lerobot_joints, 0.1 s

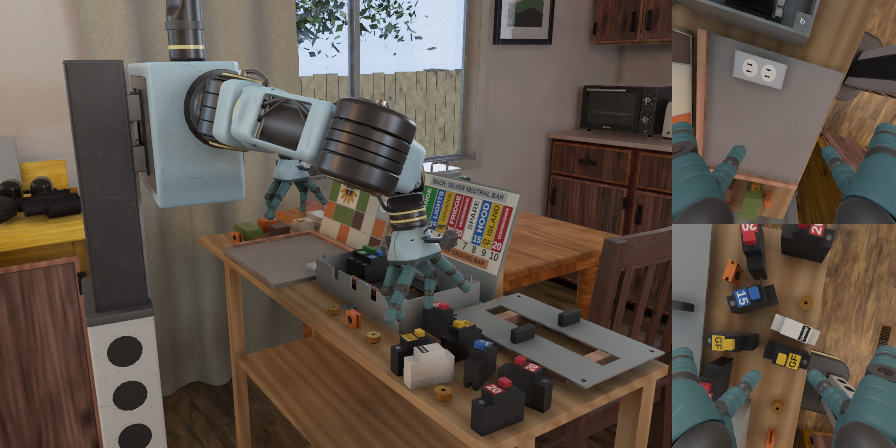R joints 75 79 -98 134 -118 85 42, 341 -318 109, 6 -22 -97, -96 -29 0, 112, tips 19 -92 115, 19 92 115, -19 34 131, -19 -34 131. L joints 77 79 -91 138 -102 83 -98, 325 253 147, 0 0 -100, -93 -37 0, 112, tips 19 92 115, 19 -92 115, -19 -51 131, -19 51 131. Torso joints 746. Base. Camera -147 -1078 497, 39 88 -26, 91 -41 -2
{"right_j1.pos": 75.5, "right_j2.pos": 79.5, "right_j3.pos": -98.4, "right_j4.pos": 134.3, "right_j5.pos": -118.3, "right_j6.pos": 84.8, "right_j7.pos": 42.4, "right_grip.pos": 100, "right_thumb_x.pos": 18.5, "right_thumb_y.pos": -91.9, "right_thumb_z.pos": 115.2, "right_index_x.pos": 18.6, "right_index_y.pos": 92.2, "right_index_z.pos": 115.2, "right_middle_x.pos": -18.6, "right_middle_y.pos": 34.3, "right_middle_z.pos": 131.0, "right_ring_x.pos": -18.6, "right_ring_y.pos": -34.3, "right_ring_z.pos": 130.8, "left_j1.pos": 76.9, "left_j2.pos": 78.9, "left_j3.pos": -90.9, "left_j4.pos": 137.9, "left_j5.pos": -101.9, "left_j6.pos": 82.7, "left_j7.pos": -98.4, "left_grip.pos": 100, "left_thumb_x.pos": 18.7, "left_thumb_y.pos": 92.2, "left_thumb_z.pos": 115.2, "left_index_x.pos": 18.6, "left_index_y.pos": -92.2, "left_index_z.pos": 115.0, "left_middle_x.pos": -18.6, "left_middle_y.pos": -51.2, "left_middle_z.pos": 131.3, "left_ring_x.pos": -18.6, "left_ring_y.pos": 51.4, "left_ring_z.pos": 131.2, "t1.pos": 746.4, "forward.pos": 0.0, "left.pos": 0.0, "turn_left.pos": 0.0}

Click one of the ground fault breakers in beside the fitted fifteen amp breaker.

{"right_j1.pos": 73.1, "right_j2.pos": 77.0, "right_j3.pos": -98.5, "right_j4.pos": 131.4, "right_j5.pos": -118.0, "right_j6.pos": 86.9, "right_j7.pos": 58.5, "right_grip.pos": 100, "right_thumb_x.pos": 18.5, "right_thumb_y.pos": -91.9, "right_thumb_z.pos": 114.6, "right_index_x.pos": 18.6, "right_index_y.pos": 91.6, "right_index_z.pos": 115.2, "right_middle_x.pos": -18.6, "right_middle_y.pos": 34.1, "right_middle_z.pos": 131.0, "right_ring_x.pos": -18.6, "right_ring_y.pos": -34.4, "right_ring_z.pos": 130.7, "left_j1.pos": 76.9, "left_j2.pos": 78.9, "left_j3.pos": -90.9, "left_j4.pos": 137.9, "left_j5.pos": -101.9, "left_j6.pos": 82.7, "left_j7.pos": -98.4, "left_grip.pos": 100, "left_thumb_x.pos": 18.7, "left_thumb_y.pos": 91.7, "left_thumb_z.pos": 115.1, "left_index_x.pos": 18.6, "left_index_y.pos": -91.7, "left_index_z.pos": 115.0, "left_middle_x.pos": -18.6, "left_middle_y.pos": -51.1, "left_middle_z.pos": 131.1, "left_ring_x.pos": -18.6, "left_ring_y.pos": 51.7, "left_ring_z.pos": 131.1, "t1.pos": 746.4, "forward.pos": 0.0, "left.pos": 0.0, "turn_left.pos": 0.0}
